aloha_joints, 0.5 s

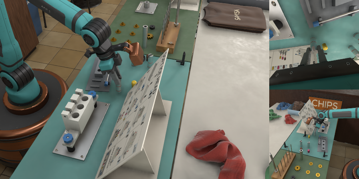R joints 8 1 108 8 54 -24, 718 -65 880, 30 7 -95, -22 98 0, 23. Camera 1051 -753 1572, -25 67 -70, 93 36 0
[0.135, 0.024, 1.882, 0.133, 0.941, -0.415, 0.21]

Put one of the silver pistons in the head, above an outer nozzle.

[0.238, 0.030, 1.684, 0.079, 1.267, -0.426, 0.00]
